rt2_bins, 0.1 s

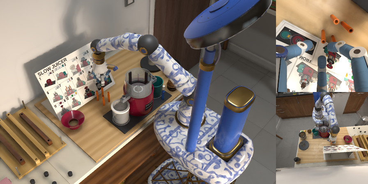R 580 163 139, -1 -1 -100, -1 100 -1, 29, tips 0 -28 146, 17 10 146, -17 10 146. Base. Camera -516 971 1433, 49 -50 -72, -71 -71 0

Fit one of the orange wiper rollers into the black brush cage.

0 129 129 125 128 128 128 209 128 126 127 125 126 127 130 126 127 128 128 128
